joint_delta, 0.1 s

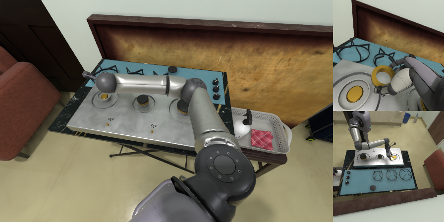R joints 76 42 106 99 -146 -94 127, 612 -157 846, 47 20 -86, 39 -92 0, 40, tips 14 4 105, 13 76 106, 5 38 52, -8 36 47. Torso joints 633. Base. Head -40 55. Camera 107 -48 1295, 44 -37 -82, -64 -77 0

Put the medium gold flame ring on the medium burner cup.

R557423436442528511535485t502520499i501479499m500500500r500500500 T497 B500500500 E501500
